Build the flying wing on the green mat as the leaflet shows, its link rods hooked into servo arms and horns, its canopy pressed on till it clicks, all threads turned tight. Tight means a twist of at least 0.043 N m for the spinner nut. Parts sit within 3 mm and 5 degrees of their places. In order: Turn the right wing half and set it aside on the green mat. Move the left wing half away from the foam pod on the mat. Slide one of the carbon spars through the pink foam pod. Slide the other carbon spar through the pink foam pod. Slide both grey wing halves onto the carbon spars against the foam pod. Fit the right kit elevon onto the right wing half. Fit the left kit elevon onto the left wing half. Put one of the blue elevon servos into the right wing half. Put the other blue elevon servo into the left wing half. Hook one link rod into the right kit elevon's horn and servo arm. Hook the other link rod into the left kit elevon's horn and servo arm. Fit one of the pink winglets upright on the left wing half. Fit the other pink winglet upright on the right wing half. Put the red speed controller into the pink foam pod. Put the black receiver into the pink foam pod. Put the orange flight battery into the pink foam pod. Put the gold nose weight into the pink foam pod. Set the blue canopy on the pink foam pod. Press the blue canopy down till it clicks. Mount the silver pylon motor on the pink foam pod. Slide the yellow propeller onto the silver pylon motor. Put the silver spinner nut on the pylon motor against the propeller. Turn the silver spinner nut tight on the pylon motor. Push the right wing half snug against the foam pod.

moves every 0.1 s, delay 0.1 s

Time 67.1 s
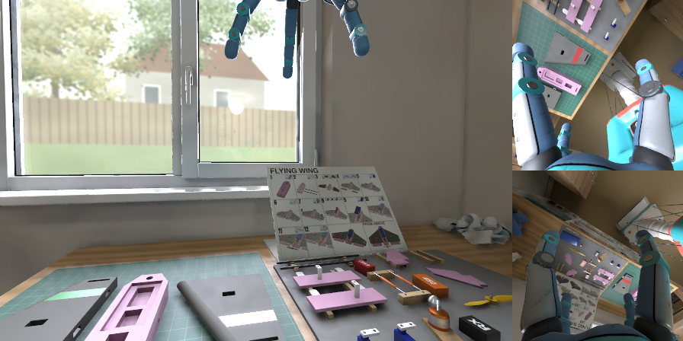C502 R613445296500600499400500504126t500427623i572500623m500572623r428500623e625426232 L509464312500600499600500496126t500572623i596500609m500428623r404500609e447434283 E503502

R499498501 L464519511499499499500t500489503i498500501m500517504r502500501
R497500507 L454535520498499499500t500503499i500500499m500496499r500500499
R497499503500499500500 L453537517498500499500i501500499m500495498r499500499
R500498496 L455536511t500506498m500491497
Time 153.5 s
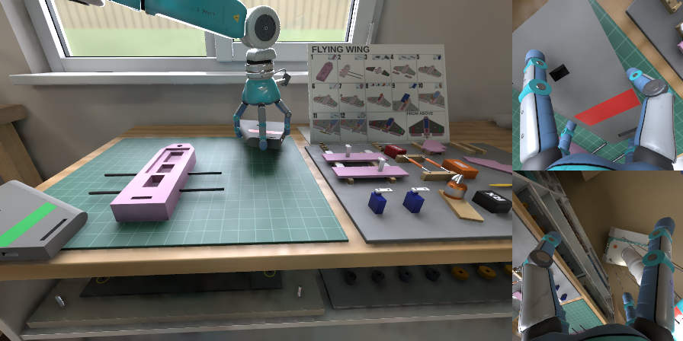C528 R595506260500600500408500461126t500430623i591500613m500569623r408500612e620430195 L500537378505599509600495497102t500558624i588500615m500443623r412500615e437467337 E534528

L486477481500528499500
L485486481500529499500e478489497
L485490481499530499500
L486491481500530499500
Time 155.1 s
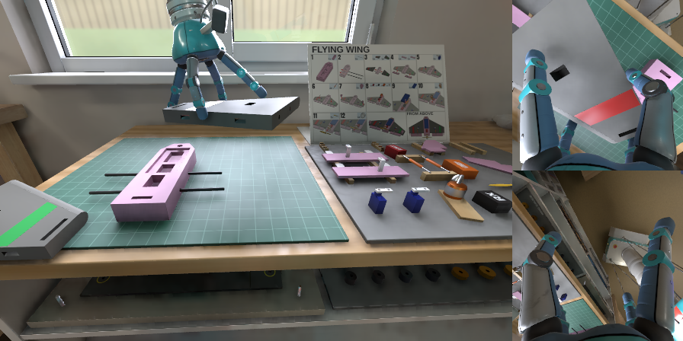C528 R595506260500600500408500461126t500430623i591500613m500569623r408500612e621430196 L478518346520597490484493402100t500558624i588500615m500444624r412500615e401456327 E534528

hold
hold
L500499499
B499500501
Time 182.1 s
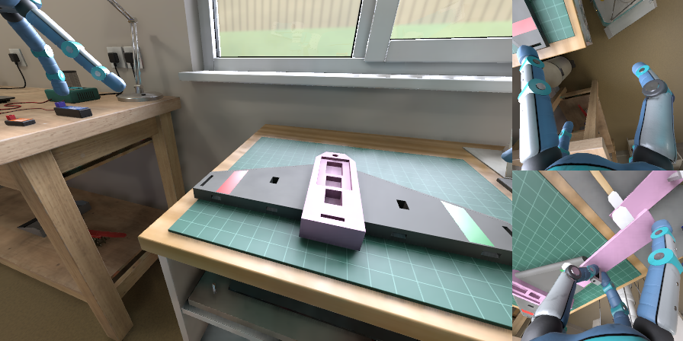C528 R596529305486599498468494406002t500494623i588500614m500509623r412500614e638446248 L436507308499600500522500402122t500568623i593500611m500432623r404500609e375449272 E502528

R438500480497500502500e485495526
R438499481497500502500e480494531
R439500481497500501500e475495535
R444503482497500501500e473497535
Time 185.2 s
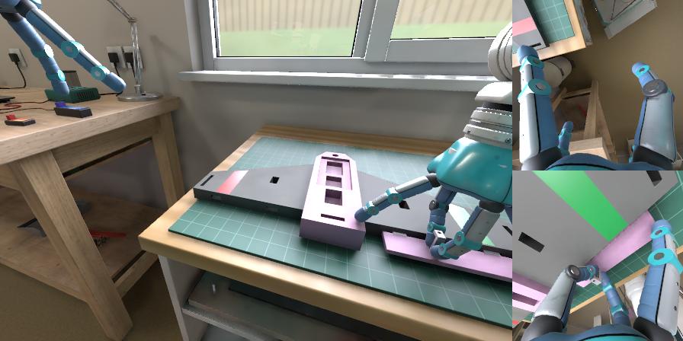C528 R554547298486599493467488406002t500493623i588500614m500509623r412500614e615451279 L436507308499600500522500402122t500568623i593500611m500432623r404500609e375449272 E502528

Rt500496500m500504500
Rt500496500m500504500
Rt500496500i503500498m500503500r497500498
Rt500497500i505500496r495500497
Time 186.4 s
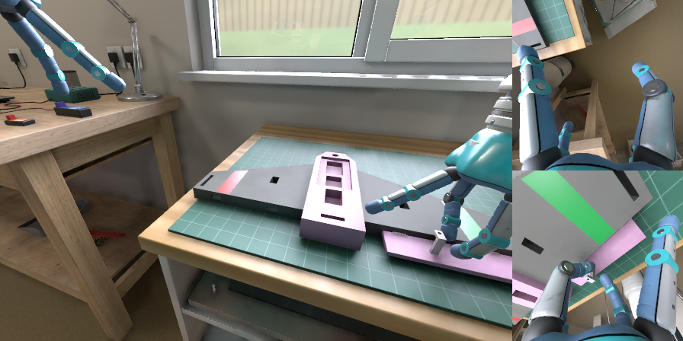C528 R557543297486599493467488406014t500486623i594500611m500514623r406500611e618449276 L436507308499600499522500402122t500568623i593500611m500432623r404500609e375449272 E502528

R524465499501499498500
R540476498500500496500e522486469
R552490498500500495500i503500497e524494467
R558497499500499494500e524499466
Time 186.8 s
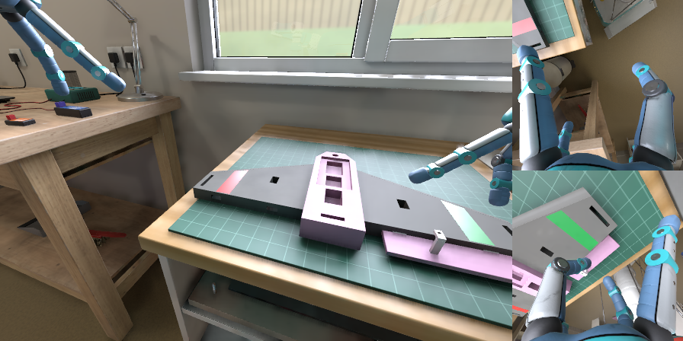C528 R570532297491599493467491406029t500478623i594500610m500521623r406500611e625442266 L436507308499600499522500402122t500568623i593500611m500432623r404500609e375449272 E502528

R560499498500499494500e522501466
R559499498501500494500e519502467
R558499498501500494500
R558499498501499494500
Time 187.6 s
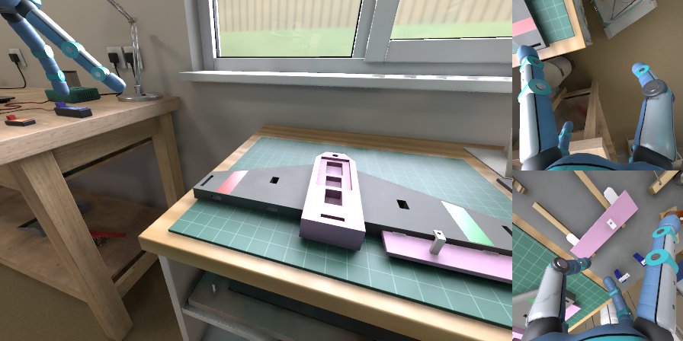C528 R622532296507600495467497406030t500478623i594500610m500521623r406500611e641445239 L436507308499600500522500402122t500568623i593500611m500432623r404500609e375449272 E502528

R535508499501500496500
R519513499500499498500
R506515499e498501509
R500510500
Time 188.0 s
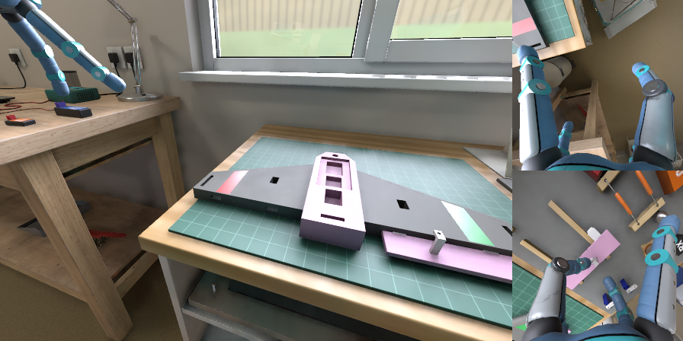C528 R635537296511599495468499405030t500478623i594500610m500521623r406500611e642447236 L436507308499600500522500402122t500568623i593500611m500432623r404500609e375449272 E502528

hold
hold
hold
hold
R500506499
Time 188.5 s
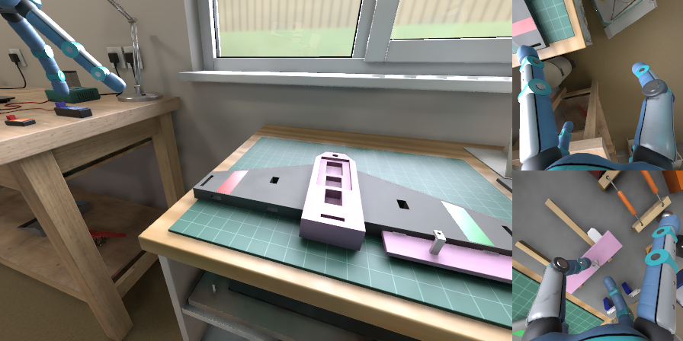C528 R634539296512599495468499405030t500478623i594500610m500521623r406500611e641447238 L436507308499600500522500402122t500568623i593500611m500432623r404500609e375449272 E502528

R501513499500501500500e501507504
R501514499
R500511499
R500506499
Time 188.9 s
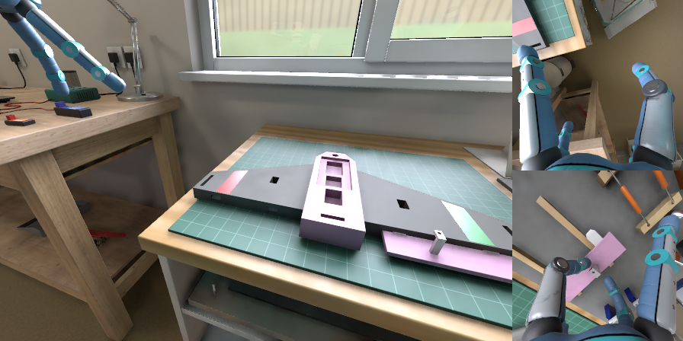C528 R635544296512599495467499406030t500478623i594500610m500521623r406500611e642449240 L436507308499600499522500402122t500568623i593500611m500432623r404500609e375449272 E502528

hold
R500499500
Rt500503500i502500498m500496500r498500498
Rt500504500m500495500
Rm500495500
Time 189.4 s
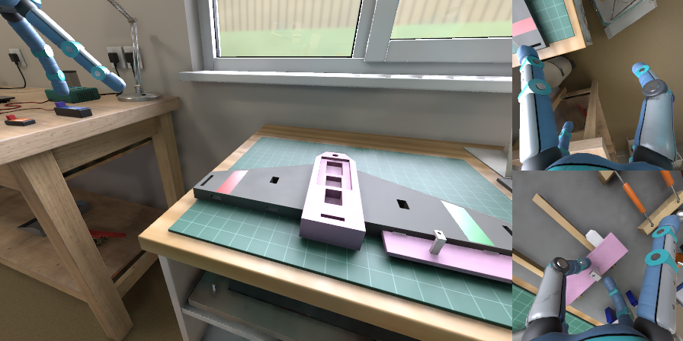C528 R635545296512599495467499406029t500479623i594500610m500521623r406500611e642450241 L436507308499600500522500402122t500568623i593500611m500432623r404500609e375449272 E502528

Rt500504501m500495500
Rt500504501m500495500r497500497
Rt500505500m500495500
Rt500506500m500494500
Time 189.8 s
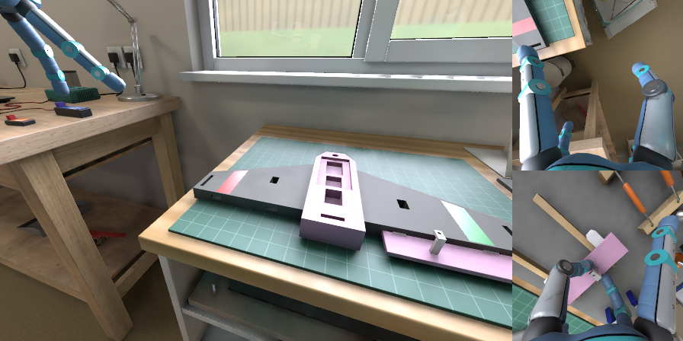C528 R635545296512599495467499406018t500484624i594500611m500515623r407500611e642450241 L436507308499600500522500402122t500568623i593500611m500432623r404500609e375449272 E502528

Rt500506500m500494500
Rt500505500m500494500
Rt500506499m500494499
Rt500506499m500493499
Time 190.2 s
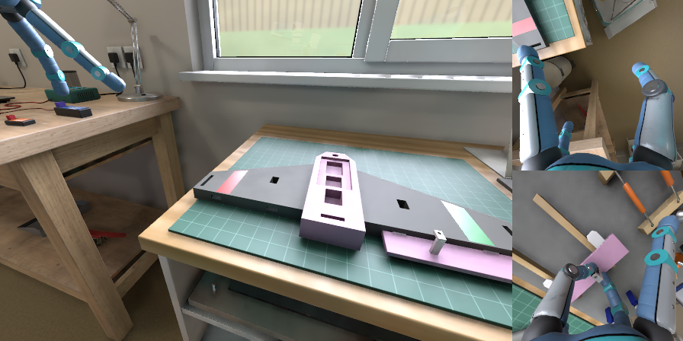C528 R635545296512599495467499406005t500491624i594500611m500509624r407500611e642450241 L436507308499600500522500402122t500568623i593500611m500432623r404500609e375449272 E502528

Rt500502498m500495497r497500497
Rt500502498i500500499m500493496r499500499
Ri499500500m500494496
Ri499500501r500500499
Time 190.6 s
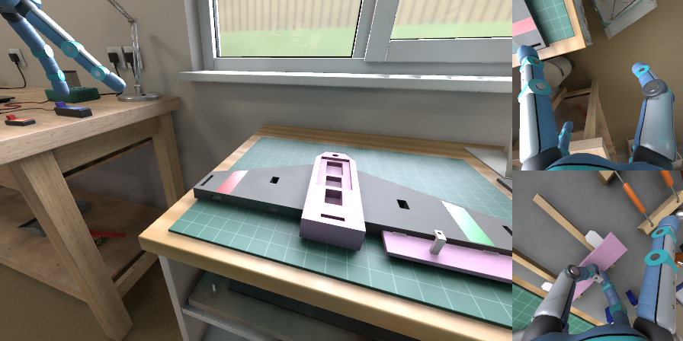C528 R635545296512599495467499406002t500492623i593500611m500507624r408500612e642450241 L436507308499600500522500402122t500568623i593500611m500432623r404500609e375449272 E502528

hold
Rr499500499
R500497499
R500487499
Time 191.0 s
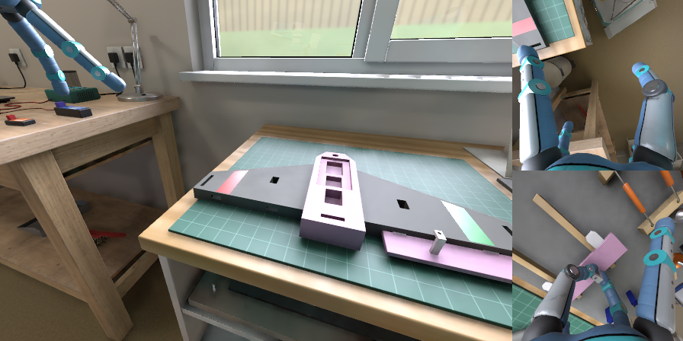C528 R635545296512599495467499406002t500492623i592500613m500507623r411500614e642450241 L436507308499600500522500402122t500568623i593500611m500432623r404500609e375449272 E502528

R497475500
R488464501
R476459502
R459470504499500500500
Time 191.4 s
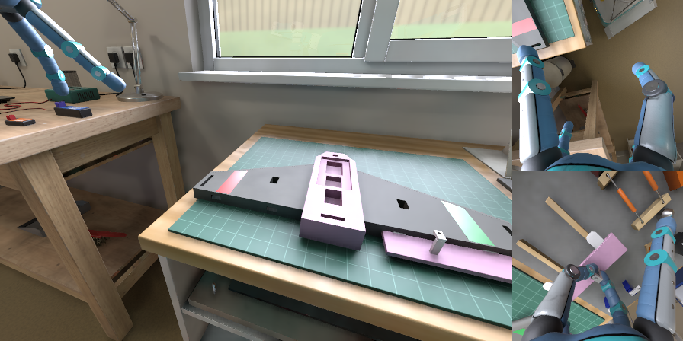C528 R632536296511599495467499406002t500492623i592500612m500507623r411500614e642447237 L436507308499600500522500402122t500568623i593500611m500432623r404500609e375449272 E502528

R445484506498500500500
R439494506e486492535
R438497506498500501500
R438498506
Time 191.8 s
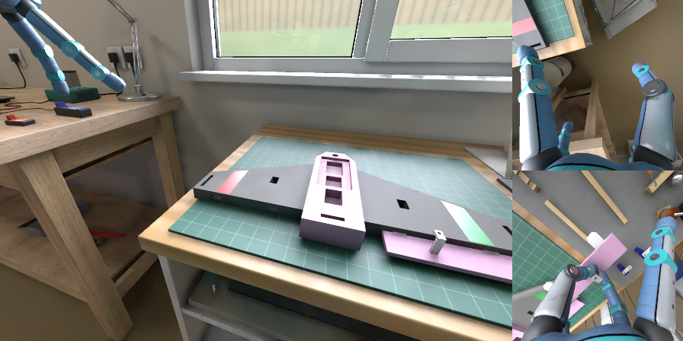C528 R611528298512599494467498406001t500492623i592500612m500507623r411500614e639444245 L436507308499600499522500402122t500568623i593500611m500432623r404500609e375449272 E502528

R438499506498500501500
R438500506498500501500e470495544
R438499506498500501500e465494543
R439498506
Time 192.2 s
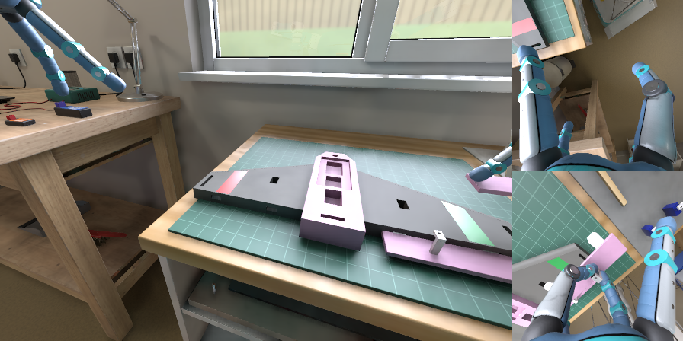C528 R584528301511599491467495406001t500492623i592500612m500507623r411500614e627442263 L436507308499600500522500402122t500568623i593500611m500432623r404500609e375449272 E502528

R439499505499500501500
R438499505498500502500
R438499506
R439499506499500501500
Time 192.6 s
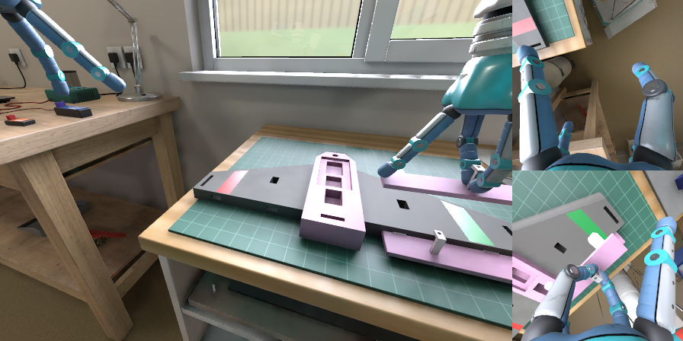C528 R557528303510599488468492406001t500492623i592500612m500507623r411500614e610442280 L436507308499600500522500402122t500568623i593500611m500432623r404500609e375449272 E502528

R439499506499499501500e449503524
R439499506498499501500
R438498506
R439499505499500501500
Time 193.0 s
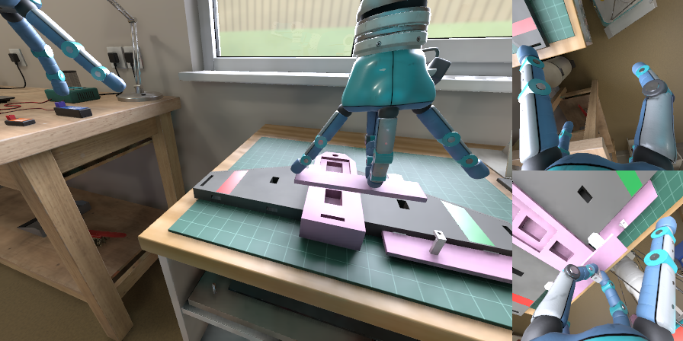C528 R530528306510599486468490406001t500492623i592500612m500507623r411500614e587444291 L436507308499600500522500402122t500568623i593500611m500432623r404500609e375449272 E502528

R440500506499500501500
R445504505499500501500
R453508504499500501500
R466515503
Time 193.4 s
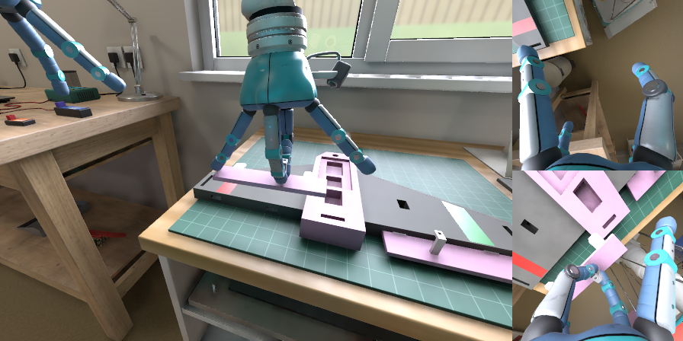C528 R504529308509598484468488406001t500492623i592500612m500507623r411500614e564450295 L436507308499600500522500402122t500568623i593500611m500432623r404500609e375449272 E502528

R478522502i499500500m500496498r498500498
R489528501500500500500
R497530500
R500526499i497500502
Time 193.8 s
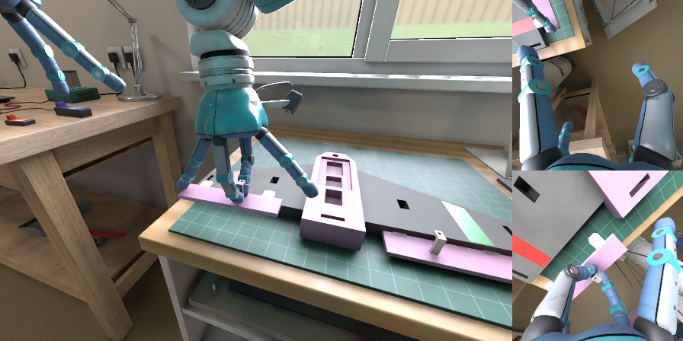C528 R493538309509598483469487406001t500492623i591500613m500507623r412500615e552459295 L436507308499600500522500402122t500568623i593500611m500432623r404500609e375449272 E502528

R501520499
R500511499
hold
hold
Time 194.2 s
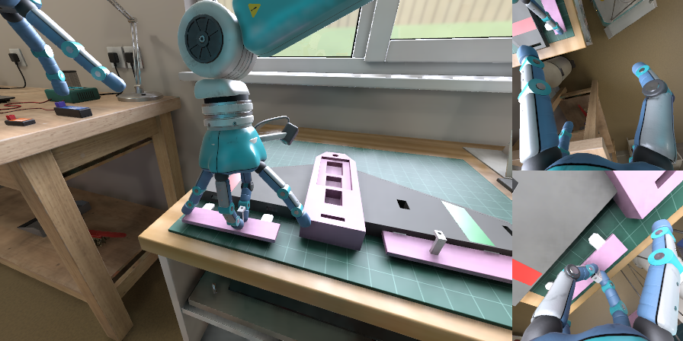C528 R493548309509598483469487406001t500492623i588500615m500507623r412500616e551465295 L436507308499600499522500402122t500568623i593500611m500432623r404500609e375449272 E502528

hold
R502498503501501501500
R504497506502501502500
R504497507
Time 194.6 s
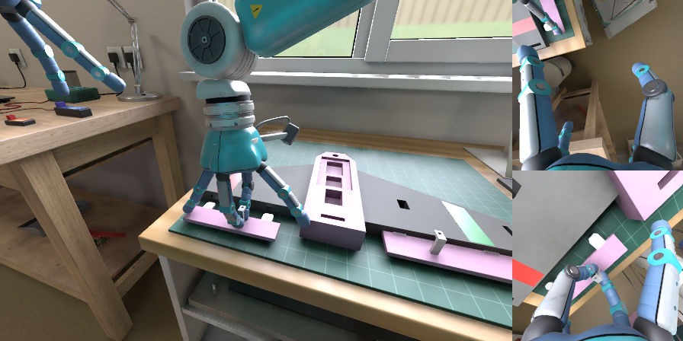C528 R494547310508598484468487406001t500492623i588500615m500507623r412500616e551465295 L436507308499600500522500402122t500568623i593500611m500432623r404500609e375449272 E502528

R503498507
R503499507
R503499507
R503499507
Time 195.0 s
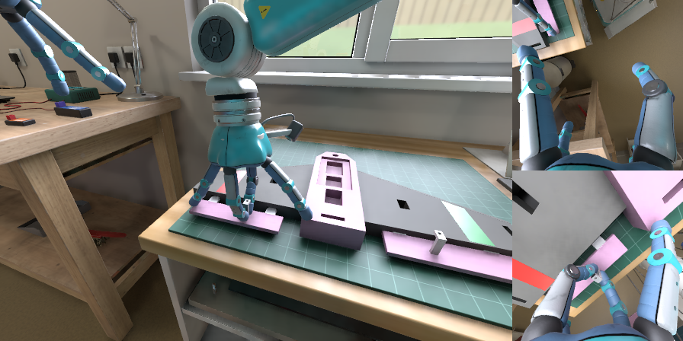C528 R495547313507599485468488406001t500492623i588500615m500507623r412500616e552465295 L436507308499600500522500402122t500568623i593500611m500432623r404500609e375449272 E502528

R503499507
hold
hold
hold
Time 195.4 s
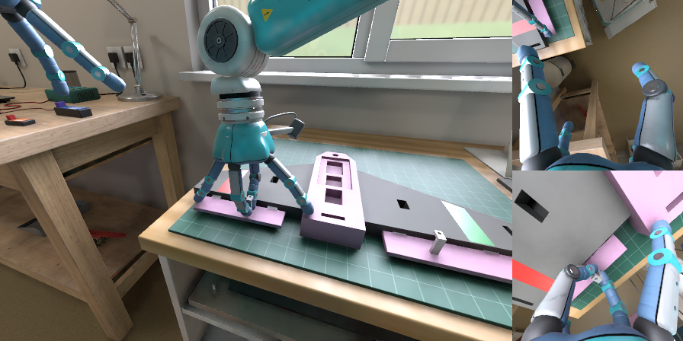C528 R496547316507599485468488406001t500492623i588500615m500507623r412500616e553466295 L436507308499600500522500402122t500568623i593500611m500432623r404500609e375449272 E502528

E492500
E468500
E437500
E413500
E406500
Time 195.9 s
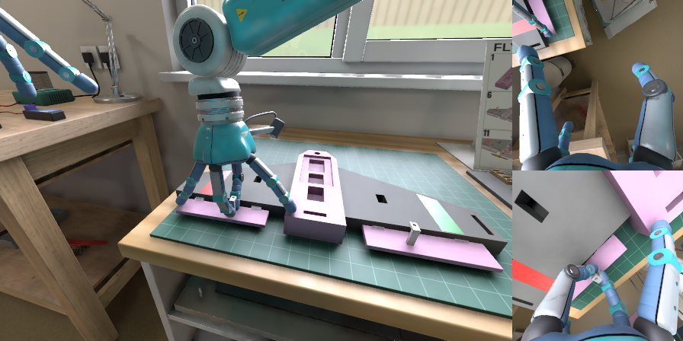C528 R486547315509599486479488403001t500492623i588500615m500507623r412500616e545466301 L428507300499600499532500405122t500568623i593500611m500432623r404500609e371449258 E495528

E422500
E451500
hold
hold
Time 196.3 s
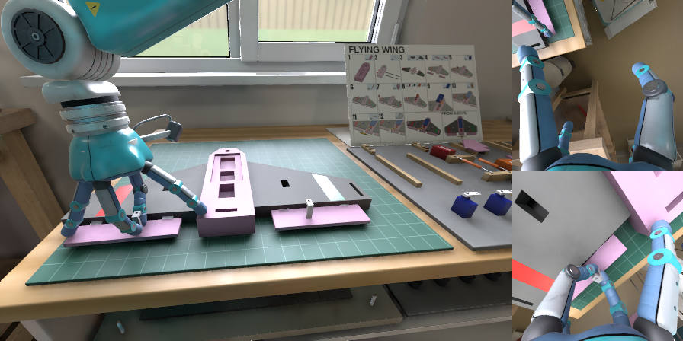C528 R457547305513599489513488402001t500492623i588500615m500507623r412500616e517466311 L407507271499600499563500422122t500568623i593500611m500432623r404500609e368449212 E475528

hold
hold
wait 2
Rt500502499m500498499r497500498
Rt500501500m500499500r499500500
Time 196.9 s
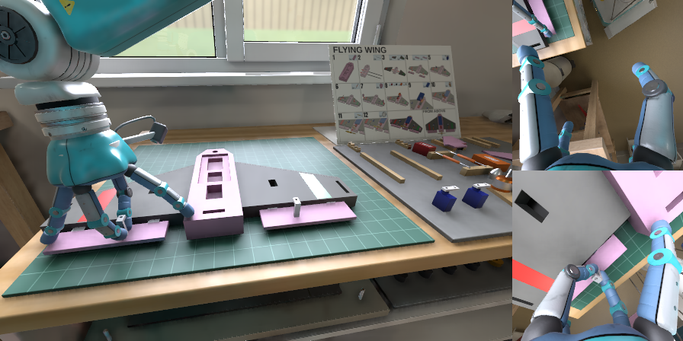C528 R454547304513599490516488402001t500492623i588500615m500507623r412500616e514466312 L406507269499600499565500424122t500568623i593500611m500432623r404500609e368449208 E474528

Rt500499500m500501500
Rt500497500m500502500
Rt500496500m500503500r501500501
Rt500495500i501500499m500506500r500500501
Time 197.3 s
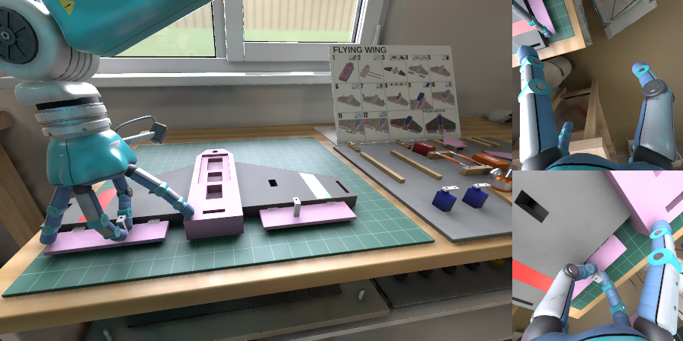C528 R454547304513599490516488402005t500490623i588500615m500508624r412500615e514466312 L406507269499600499565500424122t500568623i593500611m500432623r404500609e368449208 E474528

Rt500496500i504500497r496500497
Rt500496500i506500495r494500495
Rt500496501r496500497
Ri504500497r496500497
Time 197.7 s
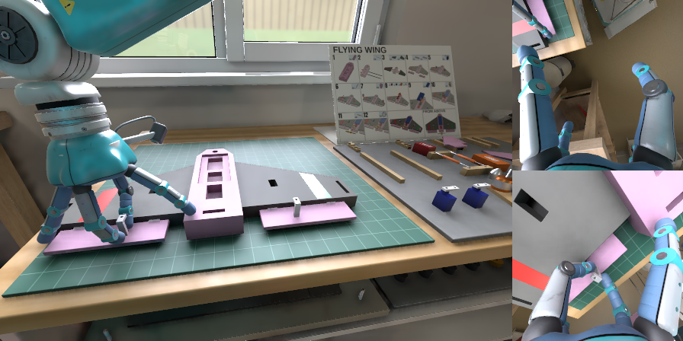C528 R454547303513599490516488402014t500486622i592500612m500514624r409500613e514466312 L406507269499600499565500424122t500568623i593500611m500432623r404500609e368449208 E474528

R499498500
R496498499r497500497
R493497498i501500499r497500497
R492497497i501500499r497500497
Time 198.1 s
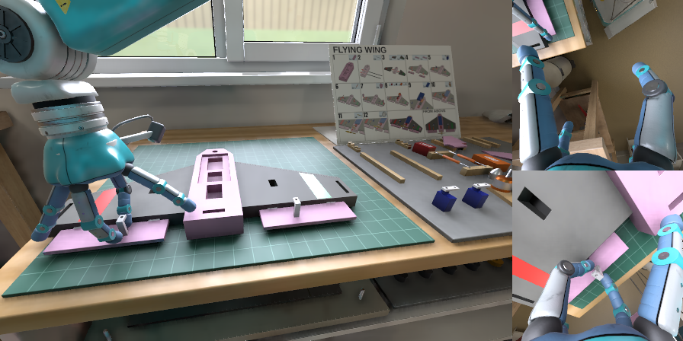C528 R453547303513599490516488402017t500484623i595500609m500514624r407500612e514466311 L406507269499600499565500424122t500568623i593500611m500432623r404500609e368449208 E474528

R493494498t500502500r498500498
R497484499
R503473500t500496500m500506500r496500496
R515464501501501501500t500490500m500511500
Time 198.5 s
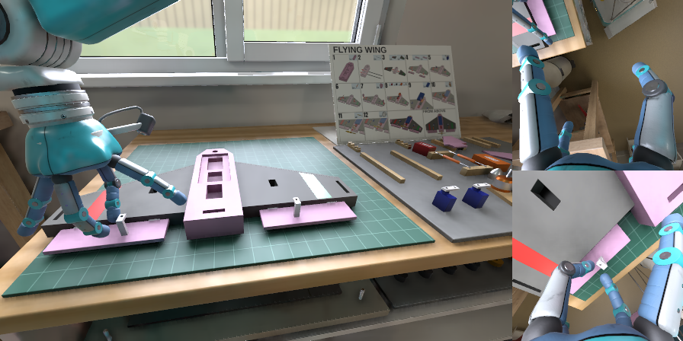C528 R451542303513599490516488402015t500485624i596500609m500514624r409500613e512465310 L406507269499600499565500424122t500568623i593500611m500432623r404500609e368449208 E474528

R528464503
R544477505501500502500
R556491507
R561497508500500502500
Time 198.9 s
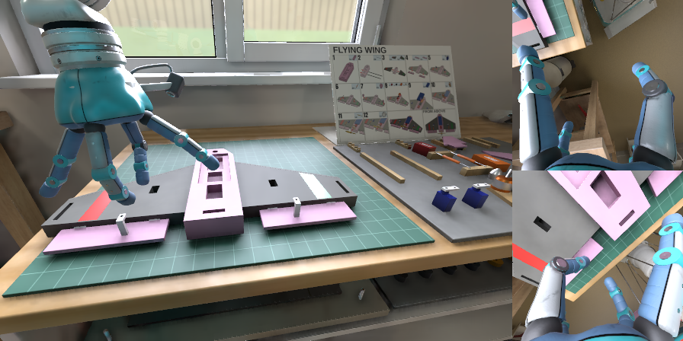C528 R465531305511599491516490402035t500476624i596500609m500524624r408500612e524453317 L406507269499600499565500424122t500568623i593500611m500432623r404500609e368449208 E474528

R562498507501500503500
R561499507
R561499507501500502500e558488507
R561499507501500502500e559488502
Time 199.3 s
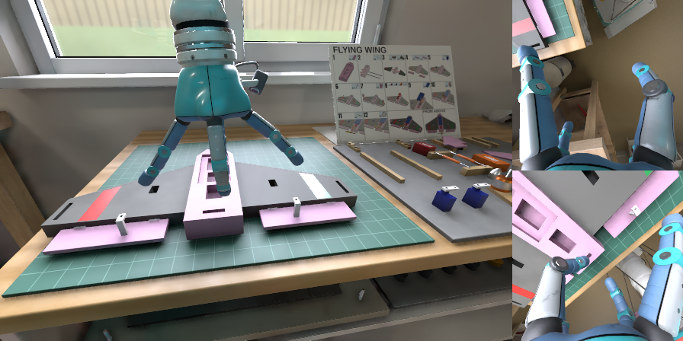C528 R492531310507599493516492402036t500475624i596500609m500525624r408500612e549446325 L406507269499600499565500424122t500568623i593500611m500432623r404500609e368449208 E474528

R561498508501500502500e560490497
R561498508501500502500
R561499508501500502500
R561499508501500502500
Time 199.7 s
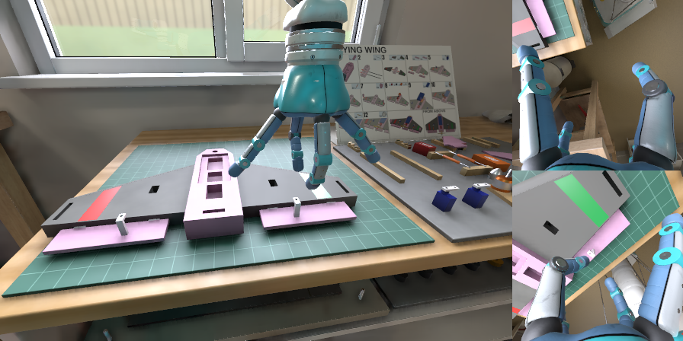C528 R518531314503600494516494401036t500475624i596500609m500525624r408500612e576442325 L406507269499600499565500424122t500568623i593500611m500432623r404500609e368449208 E474528

R561499508501500502500
R561499508501500502500
R561499509502500502500
R561498509502500502500
